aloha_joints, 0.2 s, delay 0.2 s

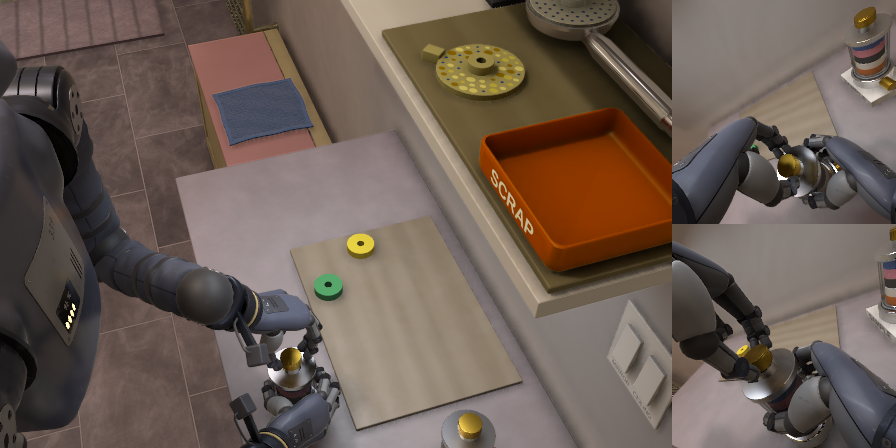R joints -5 13 -42 93 64 -20 12, 354 111 81, -15 90 -42, 99 16 1, 59, tips 16 8 124, 21 81 125, 5 83 126, -12 84 121, -27 81 110. L joints -2 14 -45 130 -28 -105 63, 354 106 154, 0 0 -100, -89 -46 0, 31, tips 15 -23 124, 23 -69 126, 6 -70 125, -10 -40 66, -21 -39 60. Torso joints 904. Camera 379 -590 1140, 5 70 -72, 100 -9 -2
[-0.037, 0.237, -0.786, 2.263, -0.494, -1.835, 1.105, 0.33, 0.015, -0.023, 0.124, 0.023, -0.069, 0.126, 0.006, -0.070, 0.125, -0.010, -0.040, 0.066, -0.021, -0.039, 0.060, -0.090, 0.230, -0.729, 1.625, 1.120, -0.344, 0.208, 0.61, 0.016, 0.008, 0.124, 0.021, 0.081, 0.125, 0.005, 0.083, 0.126, -0.012, 0.084, 0.121, -0.027, 0.081, 0.110, 0.904]

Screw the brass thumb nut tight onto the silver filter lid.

[-0.034, 0.373, -0.773, 2.320, -0.307, -1.674, 0.959, 0.22, 0.016, -0.031, 0.123, 0.023, -0.064, 0.124, 0.006, -0.065, 0.124, -0.010, -0.040, 0.064, -0.021, -0.039, 0.058, -0.086, 0.228, -0.731, 1.611, 1.123, -0.345, 0.206, 0.46, 0.014, 0.044, 0.118, 0.020, 0.065, 0.123, 0.005, 0.072, 0.123, -0.012, 0.078, 0.121, -0.027, 0.081, 0.110, 0.904]
